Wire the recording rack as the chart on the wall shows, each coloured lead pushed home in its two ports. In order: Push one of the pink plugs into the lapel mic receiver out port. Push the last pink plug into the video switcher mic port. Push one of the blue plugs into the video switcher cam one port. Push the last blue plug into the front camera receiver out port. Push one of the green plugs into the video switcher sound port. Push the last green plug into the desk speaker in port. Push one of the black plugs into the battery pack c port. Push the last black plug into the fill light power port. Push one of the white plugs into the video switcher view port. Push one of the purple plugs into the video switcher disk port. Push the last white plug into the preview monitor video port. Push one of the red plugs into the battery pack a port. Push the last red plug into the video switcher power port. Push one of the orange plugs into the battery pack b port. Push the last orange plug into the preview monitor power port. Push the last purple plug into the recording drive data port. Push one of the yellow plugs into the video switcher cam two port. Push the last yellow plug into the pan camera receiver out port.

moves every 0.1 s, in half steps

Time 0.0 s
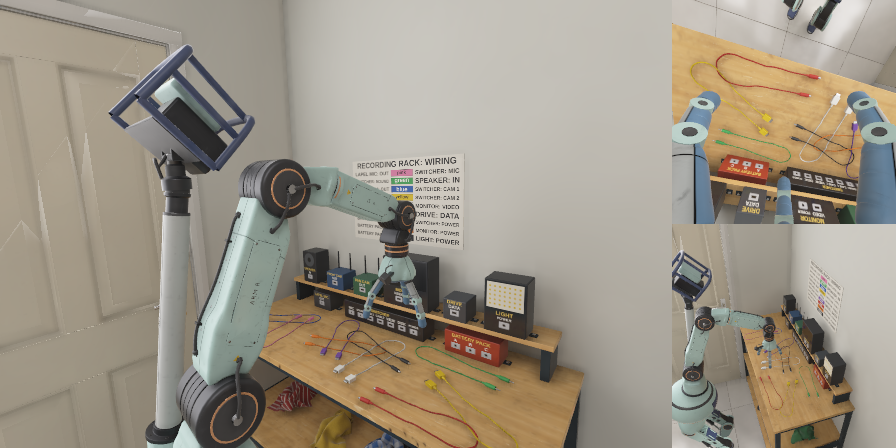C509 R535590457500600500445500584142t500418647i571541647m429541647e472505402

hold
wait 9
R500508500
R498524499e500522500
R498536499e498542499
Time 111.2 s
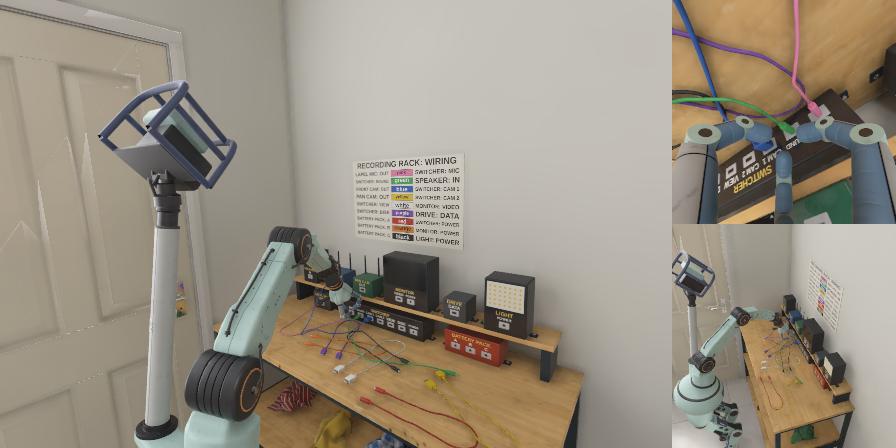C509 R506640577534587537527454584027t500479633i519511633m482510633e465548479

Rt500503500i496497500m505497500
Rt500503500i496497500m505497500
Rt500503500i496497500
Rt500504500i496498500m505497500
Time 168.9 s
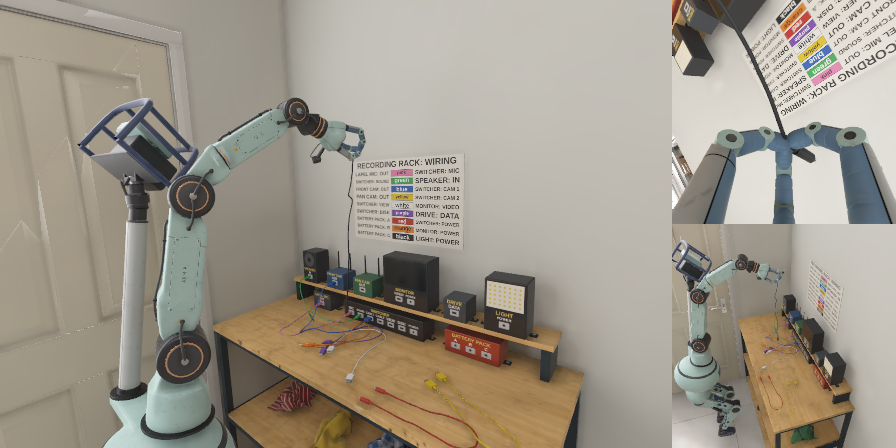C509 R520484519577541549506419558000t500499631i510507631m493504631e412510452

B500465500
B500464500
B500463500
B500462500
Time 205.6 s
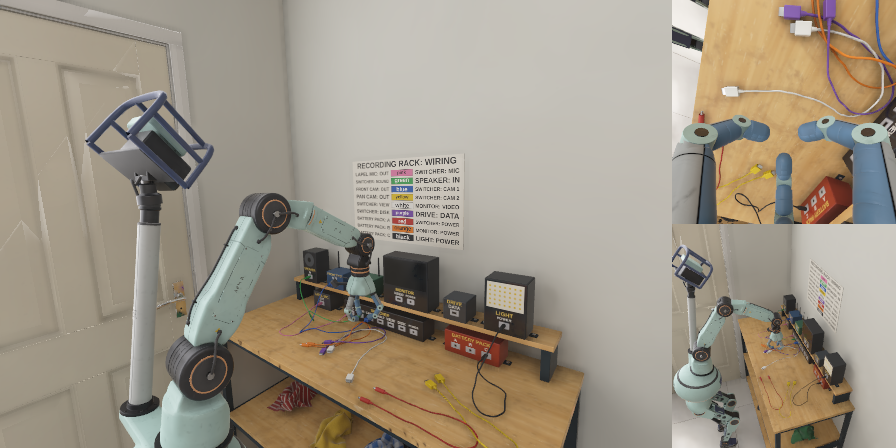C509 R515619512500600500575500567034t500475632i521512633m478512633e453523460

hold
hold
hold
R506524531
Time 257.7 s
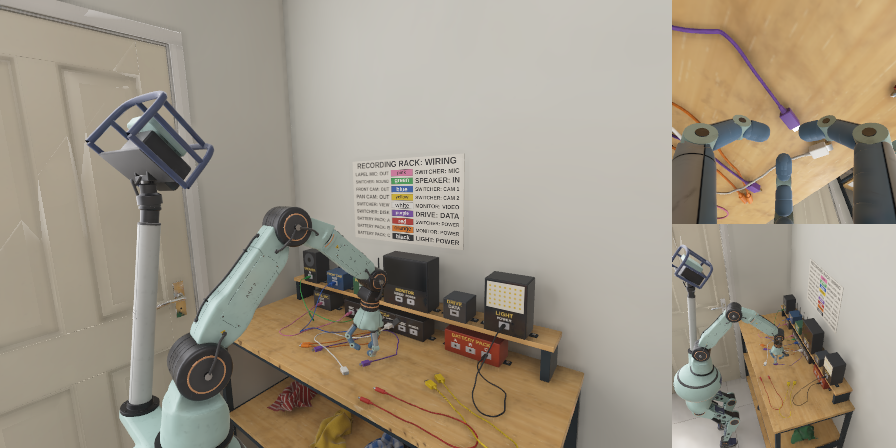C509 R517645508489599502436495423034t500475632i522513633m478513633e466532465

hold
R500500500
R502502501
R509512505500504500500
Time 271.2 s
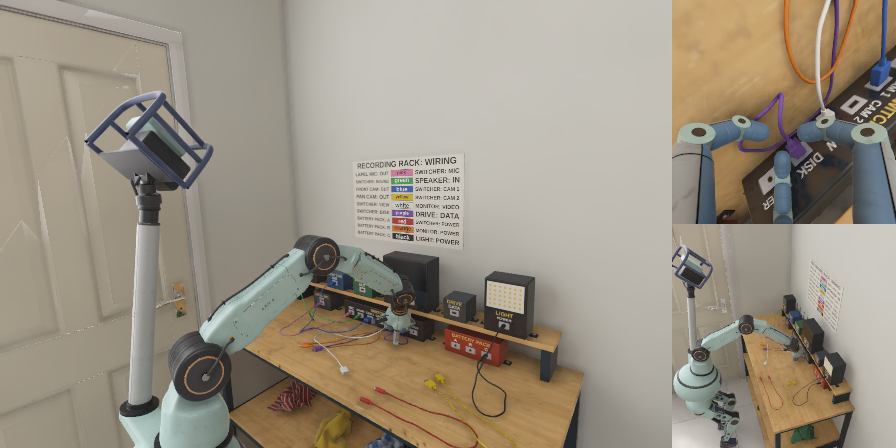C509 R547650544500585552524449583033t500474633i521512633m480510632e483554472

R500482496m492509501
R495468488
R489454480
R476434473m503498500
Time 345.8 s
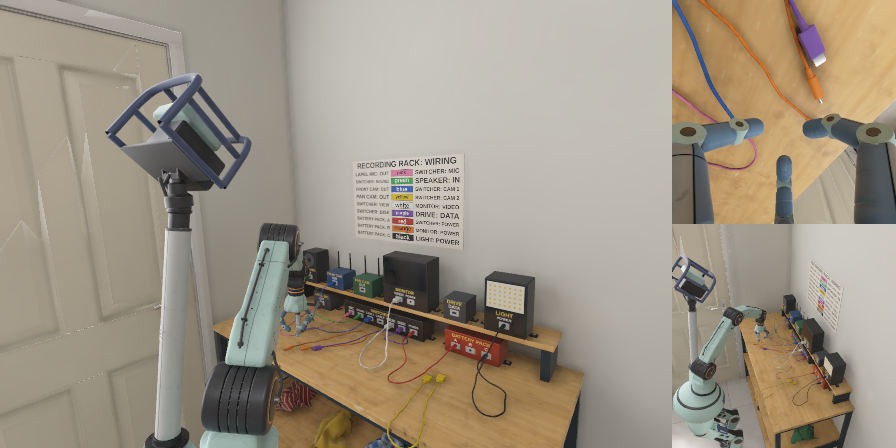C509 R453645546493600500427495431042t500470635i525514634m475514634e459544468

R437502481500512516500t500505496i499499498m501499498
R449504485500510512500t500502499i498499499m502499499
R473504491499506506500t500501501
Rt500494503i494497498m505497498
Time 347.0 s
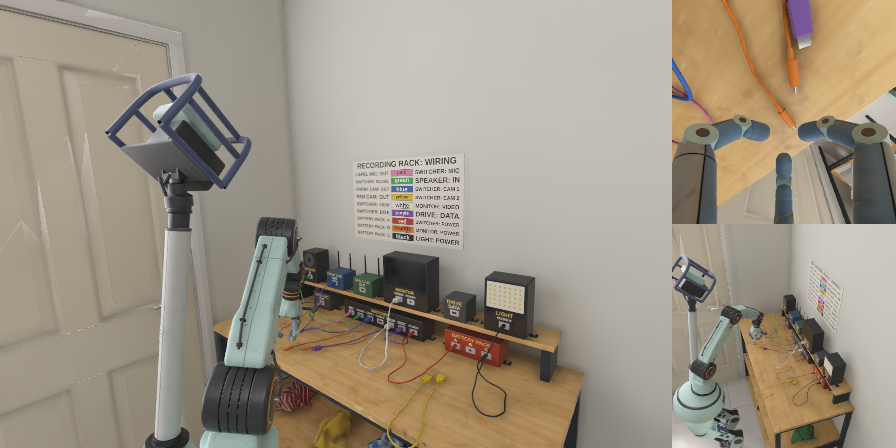C509 R448645536487599495455490411033t500475633i522512632m479512632e459539464

hold
R500500500
hold
R502502501t500500499
R507512508501502498500t500502498i496498498m504498498
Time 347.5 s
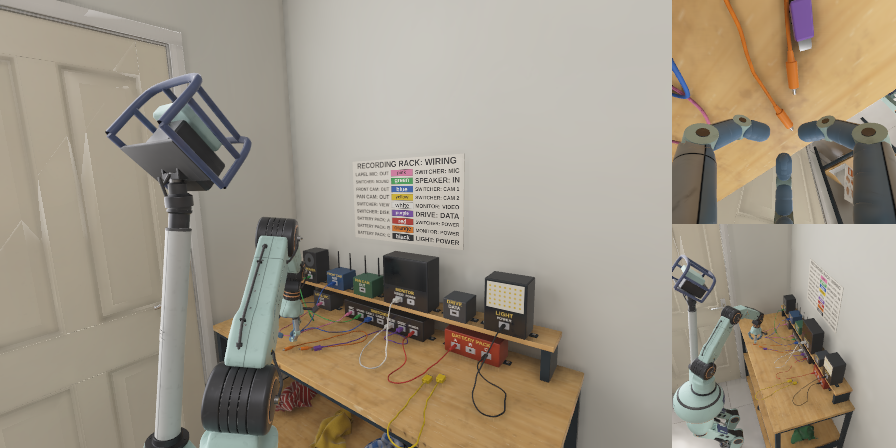C509 R449646536486599494456489411033t500475633i522512632m479512632e459539465

R512522516t500500499i499500500m501500500
R512530516500504500500t500503499i496498498m504498498
R509532512t500499501i501501501m499500501
R506530506t500500501
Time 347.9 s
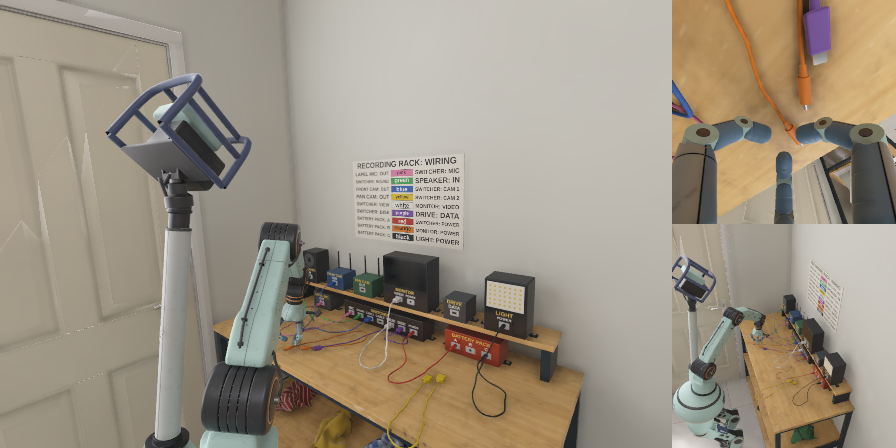C509 R451652539487599495454489412028t500477632i519511631m481511631e460544468

R502526501
R500522500
R498518499
hold
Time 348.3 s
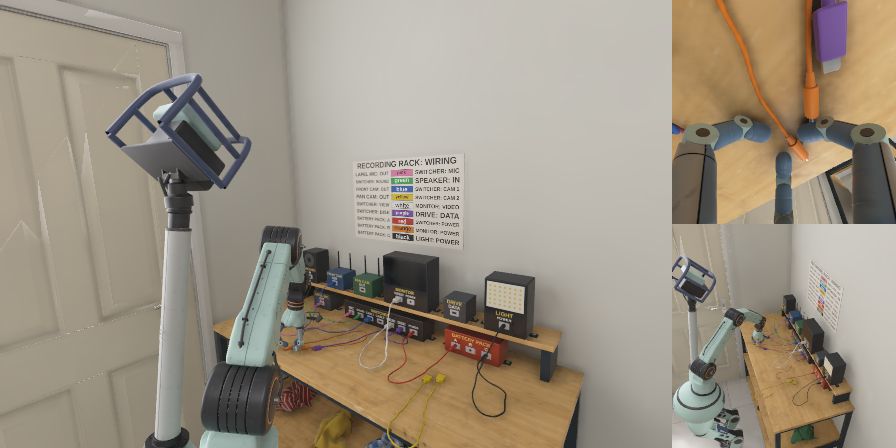C509 R451656539487599495454489412031t500477632i520512632m480511632e460546470

hold
Rt500504501i496497500m504498500
hold
Rt500504501m504498500
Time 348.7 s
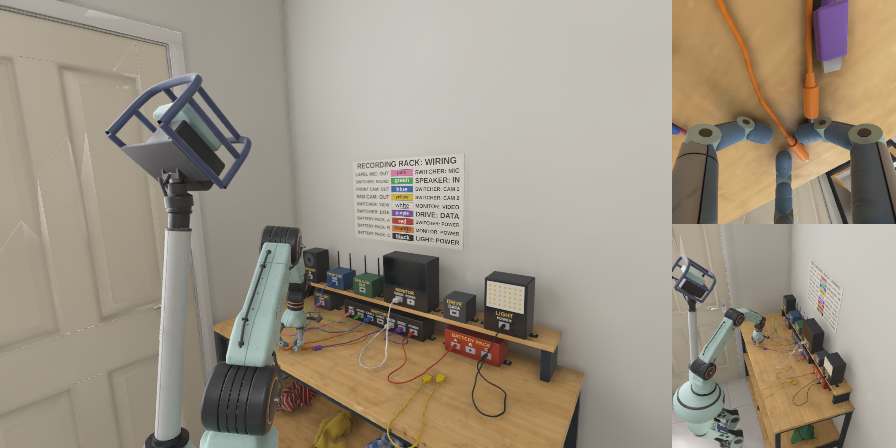C509 R451656539487599495454490412025t500480632i518510632m482510632e460546470

Rt500503501i496498500m504498500
Ri496498500m504498500
Rt500503501i496498500m504498500
Rt500503501i496497500m504498500
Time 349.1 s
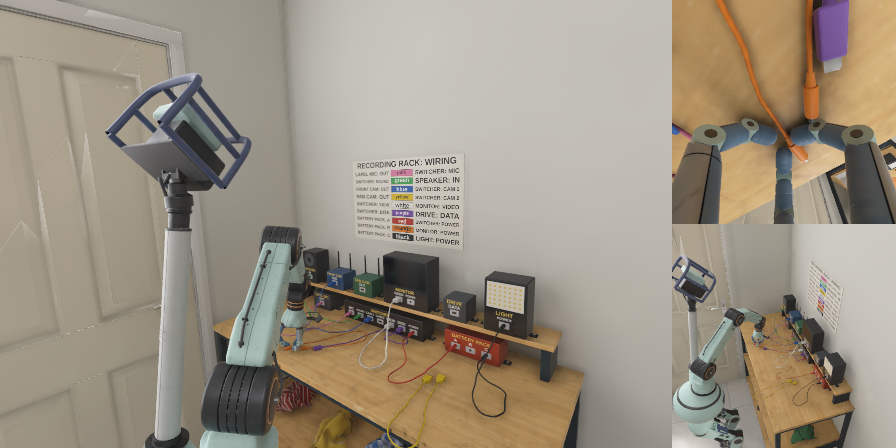C509 R451656539487599495454490412016t500483632i514508632m486508633e460546470

Rt500503501i496497500m504498500
Rt500503501i501500500m501500500
Rt500504501i501501500m499500500
Rt500504501
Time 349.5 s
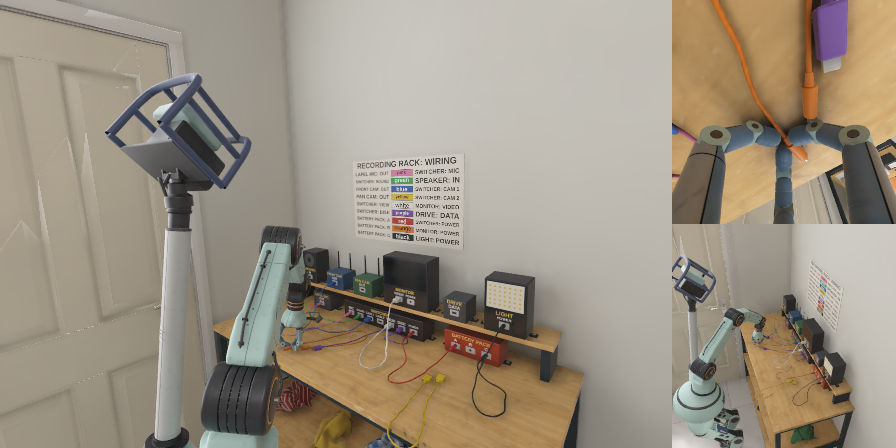C509 R451656539487599495454490412011t500488632i513507633m488507633e460546470

Rt500504500
Rt500504500
Rt500505500
R500502500
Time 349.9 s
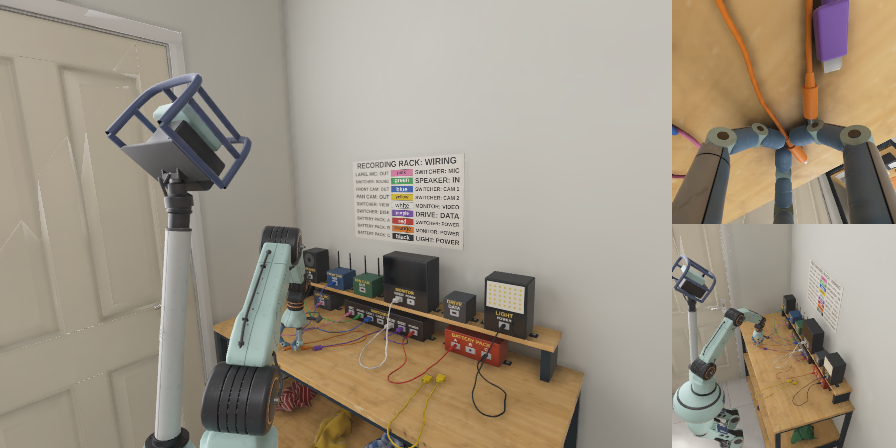C509 R451656539487599495454490412008t500493632i513508632m487507633e460546470

hold
Rt500502498i496497498m505498497
Rt500505496i491495495m509495494
R500500500t500507494i488493492m512494492
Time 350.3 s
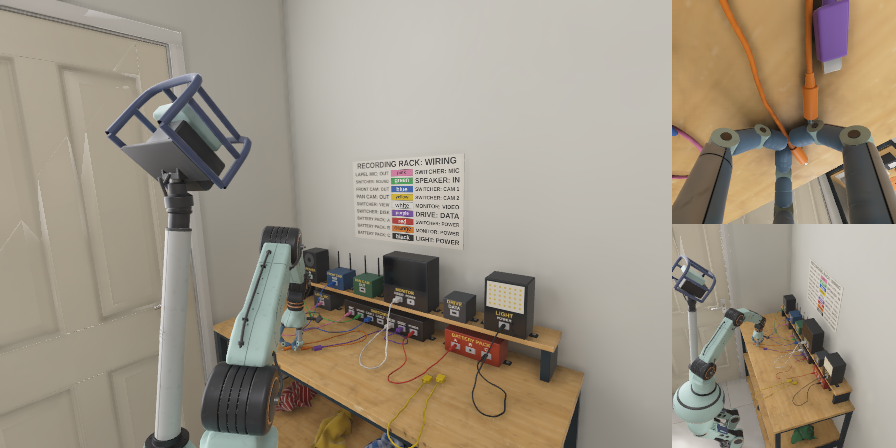C509 R451657539487599495454489412004t500495632i512508632m490505631e460546470

R500488500t500506496i491494494m508496495
R500474500t500504497i493495495m505498497
R500458500
R500450500i493495496
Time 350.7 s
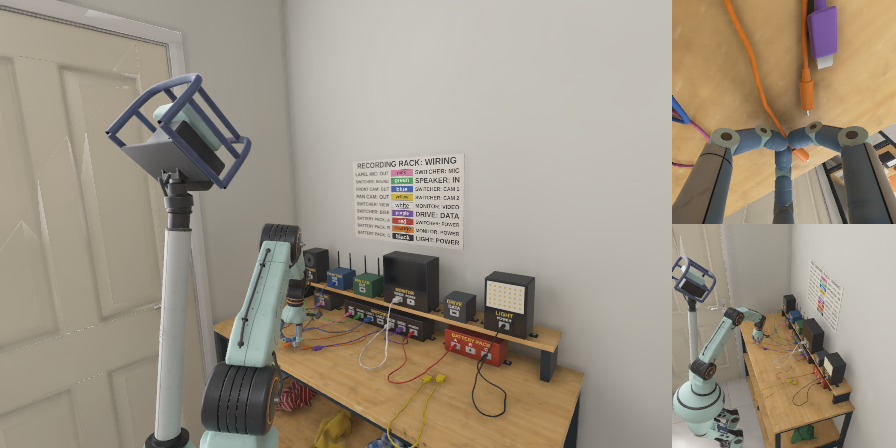C509 R451651539487599495454490412001t500496631i511507632m492504630e460544468

R500466500
R500488500
Rt500505497
hold
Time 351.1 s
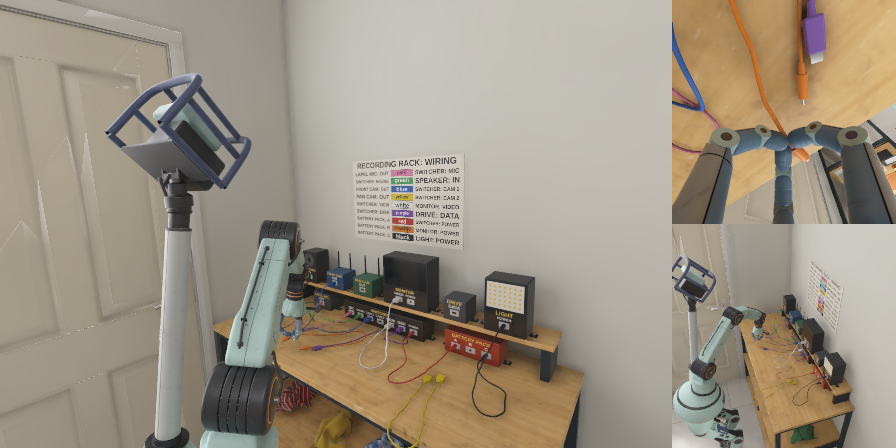C509 R451647539487599495454490412002t500496632i511507632m492504630e460542467

Ri493495495m506498497
R499486497499508502500t500508495i489492492m509495494
R501468494497518501500t500508494i488492491m510495493
R501446489496528502500t500509494
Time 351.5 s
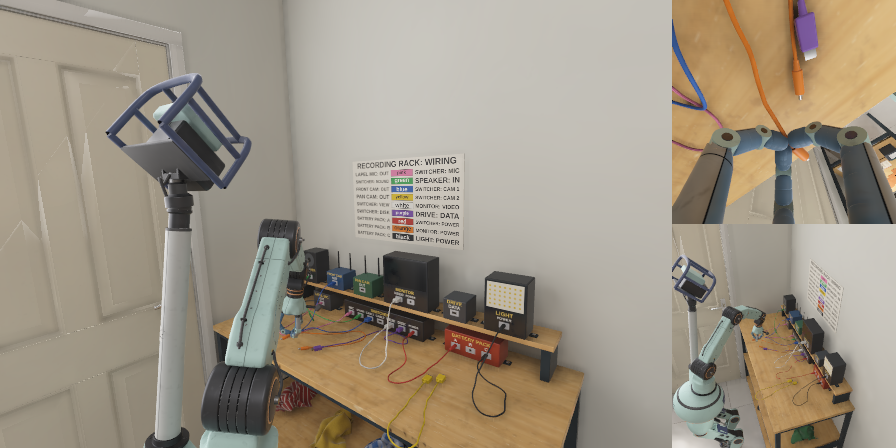C509 R451643539486599495448489415001t500496632i510507632m492504631e460540465

R501432487498536503500
R503418483495544504500
R503410483495548504500
R504408484495548504500t500509493i487491490m512494491
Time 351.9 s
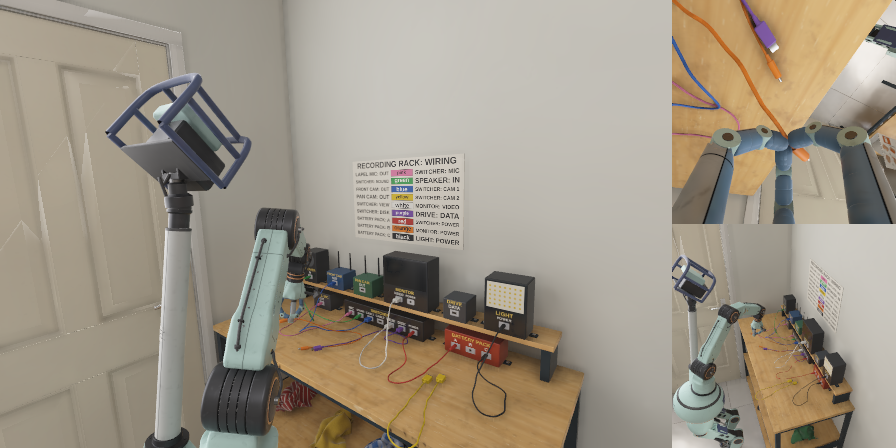C509 R452626535482598498425485436001t500496632i510507632m492504631e461531456

R506406485494550506500t500511492i485490488m513493490
R507404488499550511500t500512490i484489486m515492487
R509404489504548514500i483489486
R513404489507548516500t500510492i486490489m512493490
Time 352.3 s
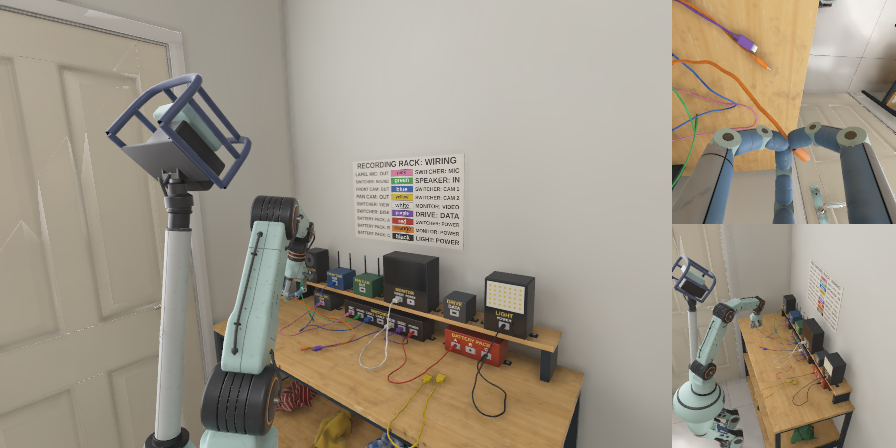C509 R453605533475597506408479468000t500497632i510507632m492504631e463523444

R515408490509546517500t500509494i488491491m511494492
R514408492511546518500
R515408495511546518500
R515406495511546518500
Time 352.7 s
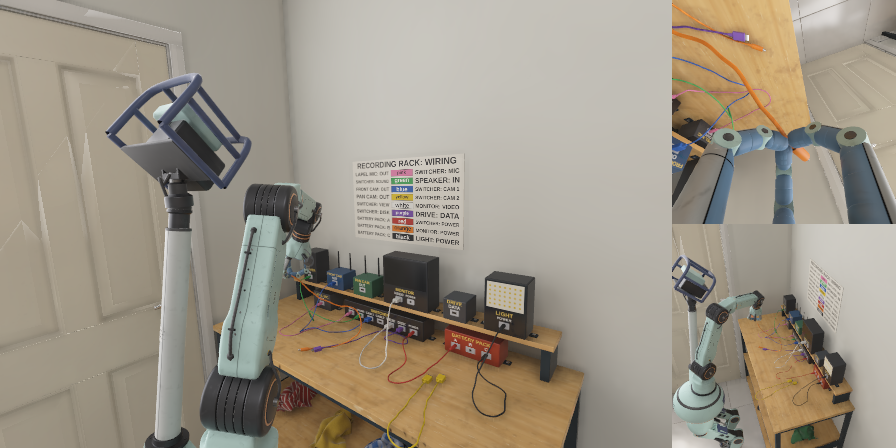C509 R456584531469592524405468500000t500497632i510507632m492504631e464516430

R514406492511546518500
R514408492509546517500
R513406494509546517500
R515406495512544516500
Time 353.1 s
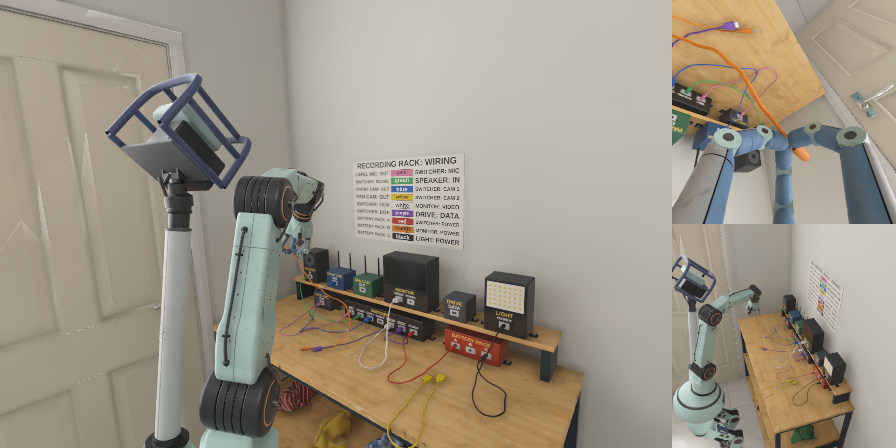C509 R459563530469585542416455530000t500497632i510507632m492504631e463512418

R515406495514544515500
R513406494519544511500
R513406494524542507500
R511408493525540505500
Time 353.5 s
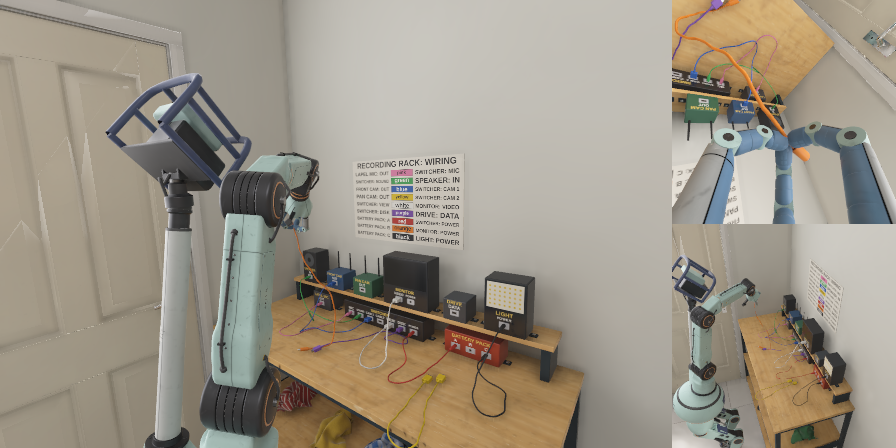C509 R462541529480575563434442548000t500497632i510507632m492504631e461510406

R513410494526540503500
R512408495526540503500
R512406495526540503500
R509408496528538504500
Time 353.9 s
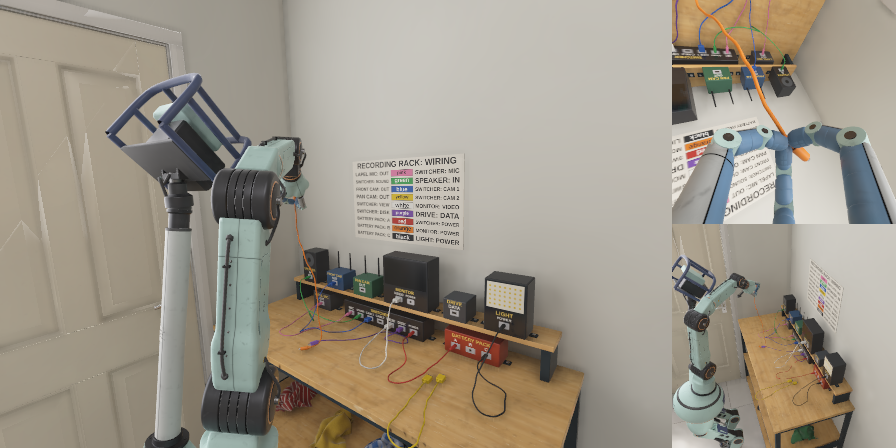C509 R466521528500561579451431553000t500497632i510507632m492504631e461509396

R506432497520528505500i487491490
R504468498508514502500t500511491i485490488m513493489
Rt500509493i487491490m511494491
hold
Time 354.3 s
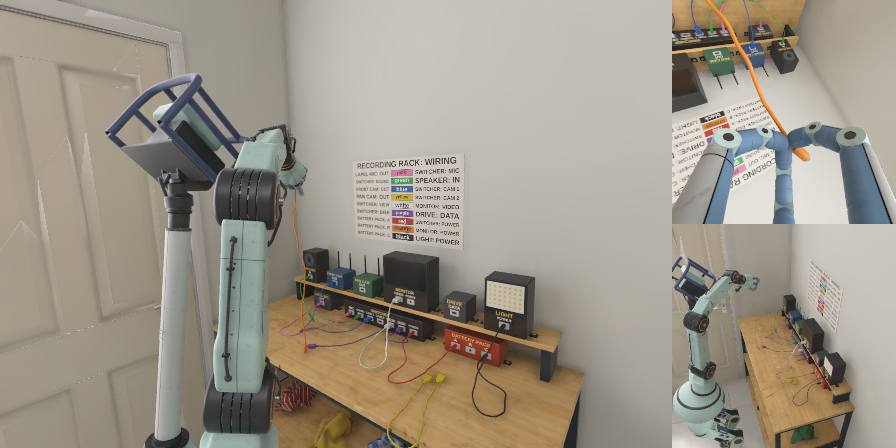C509 R467511528510554584459426553000t500497632i510507632m492504631e462509395

hold
hold
hold
hold
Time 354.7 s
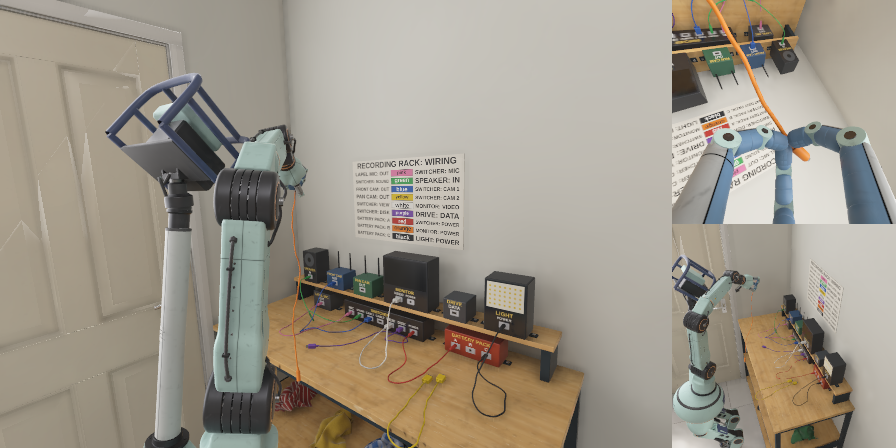C509 R467511528510554584459426553000t500497632i510507632m492504631e462509395

hold
hold
hold
hold
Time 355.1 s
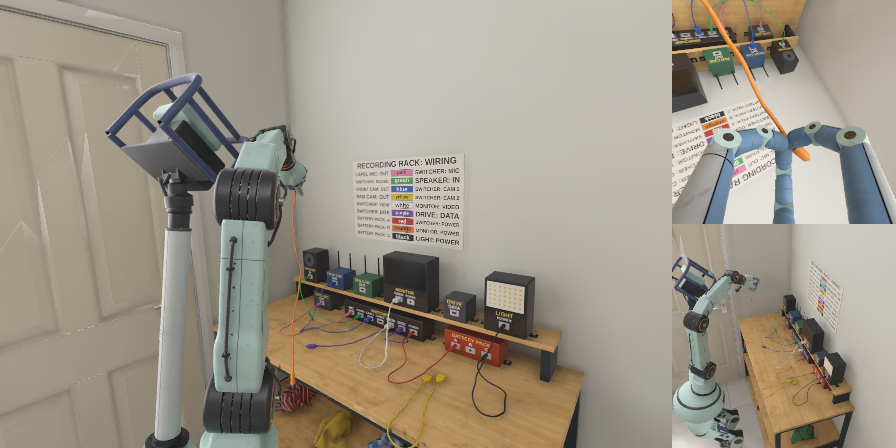C509 R467511528510554584459426553000t500497632i510507632m492504631e462509395

hold
hold
hold
hold
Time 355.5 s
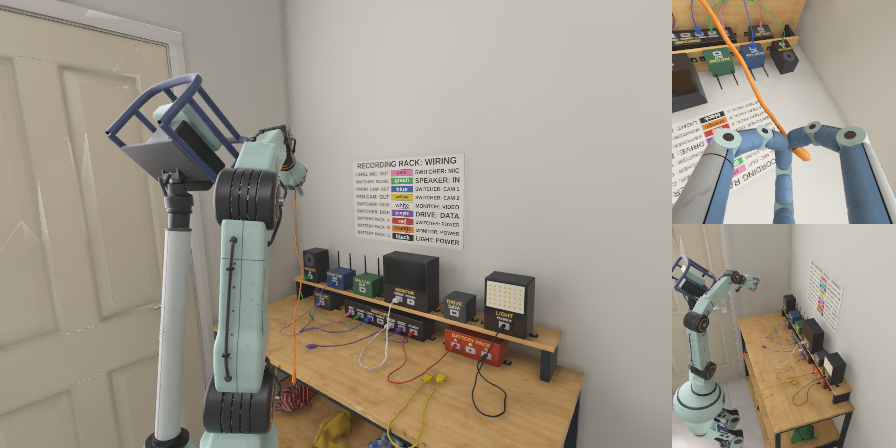C509 R467511528510554584459426553000t500497632i510507633m492504631e462509395

hold
hold
hold
hold
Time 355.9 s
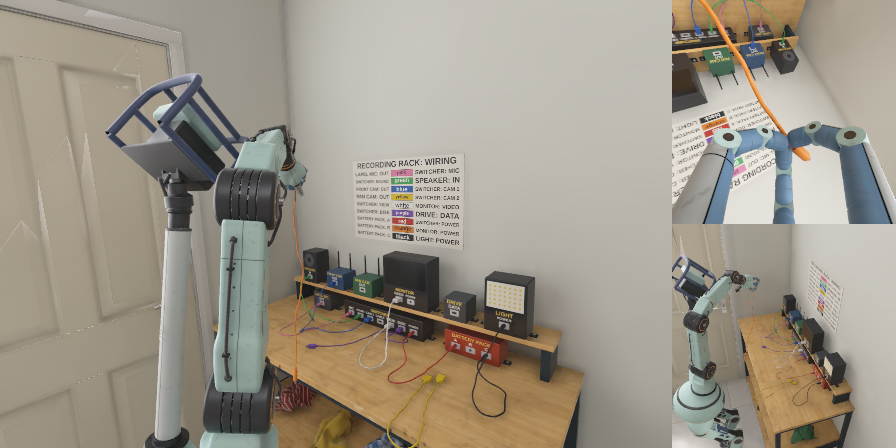C509 R467511528510554584459426553000t500497632i510507633m492504631e462509395

hold
hold
hold
hold
